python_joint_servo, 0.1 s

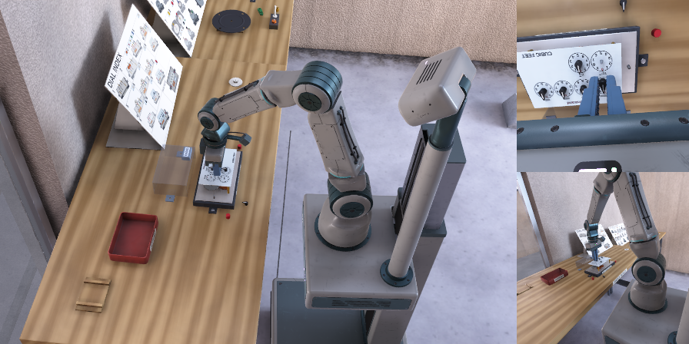R joints -2 13 -24 122 7 47 -23, 430 -136 104, -1 0 -100, 8 100 0, 9. Torso joints 486. Base. Camera 309 1080 1489, 0 -66 -75, -100 -2 2
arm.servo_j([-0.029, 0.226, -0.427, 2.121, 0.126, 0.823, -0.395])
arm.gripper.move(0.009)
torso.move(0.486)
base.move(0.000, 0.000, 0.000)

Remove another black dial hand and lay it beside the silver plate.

arm.servo_j([-0.028, 0.147, -0.439, 2.271, 0.090, 0.748, -0.394])
arm.gripper.move(0.000)
